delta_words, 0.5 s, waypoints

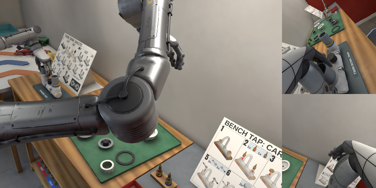R 79 353 770, 0 100 0, 88 0 47, 104, tips 9 -10 133, 25 112 135, 7 113 135, -11 113 131. L -567 734 1432, 1 100 1, -83 1 55, 49, tips 13 -18 134, 26 -82 135, 7 -83 135, -11 -47 60. Base. Camera 843, 3 51 86, 100 -5 0

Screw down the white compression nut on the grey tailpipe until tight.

R right 0 tipaway 0 L up 1 away 1 cw 10 close 15t501481497i498512499m499512497r500500500 B500500500
